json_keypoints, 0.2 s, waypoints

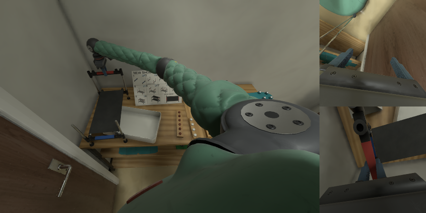R 1000 -219 1090, -1 -2 -100, -84 54 0, 18. L 155 299 696, 49 -6 -87, 21 98 5, 110. Base. Head -38 50. Camera 119 -47 1652, 50 -40 -77, -62 -79 0
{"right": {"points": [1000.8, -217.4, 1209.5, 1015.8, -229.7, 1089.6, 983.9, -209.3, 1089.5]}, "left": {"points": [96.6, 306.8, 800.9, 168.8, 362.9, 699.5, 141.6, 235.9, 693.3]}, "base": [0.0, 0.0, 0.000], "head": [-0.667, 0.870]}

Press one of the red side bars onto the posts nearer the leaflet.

{"right": {"points": [1000.9, -218.1, 1206.9, 1008.5, -225.7, 1087.0, 991.4, -214.8, 1086.9]}, "left": {"points": [96.7, 306.9, 800.8, 168.8, 363.0, 699.4, 141.6, 236.0, 693.2]}, "base": [0.0, -0.1, 0.000], "head": [-0.664, 0.869]}
